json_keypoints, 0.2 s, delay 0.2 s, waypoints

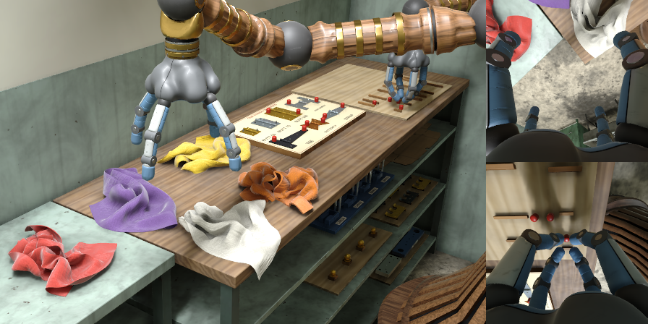R 405 -324 55, 1 0 -100, -61 79 -1, 22, tips 0 -21 179, 20 0 179, 0 20 179, -20 0 179. L 519 799 259, 0 0 -100, 0 -100 0, 195, tips 0 110 179, 110 0 179, 0 -110 179, -110 0 179. Base. Camera -95 1694 746, 43 -79 -43, -87 -49 2
{"right": {"points": [404.0, -323.6, 175.3, 417.3, -340.3, 55.4, 392.0, -307.4, 55.2], "thumb": [0.0, -20.8, 178.7], "index": [20.1, 0.1, 178.6], "middle": [0.0, 20.3, 178.7], "ring": [-20.5, 0.3, 178.9]}, "left": {"points": [519.6, 799.1, 379.4, 519.3, 691.4, 259.4, 519.3, 906.8, 259.4], "thumb": [0.0, 109.7, 178.8], "index": [109.8, 0.0, 178.8], "middle": [0.0, -109.8, 178.8], "ring": [-109.8, 0.0, 178.8]}, "base": [0.0, 0.0, 0.000]}

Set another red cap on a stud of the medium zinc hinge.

{"right": {"points": [404.3, -322.2, 174.8, 417.3, -338.4, 54.9, 392.9, -306.2, 54.8], "thumb": [0.0, -20.2, 178.8], "index": [19.6, 0.1, 178.2], "middle": [0.0, 20.2, 178.7], "ring": [-20.0, 0.3, 178.3]}, "left": {"points": [519.2, 798.9, 379.6, 519.1, 691.3, 259.6, 519.1, 906.7, 259.7]}}
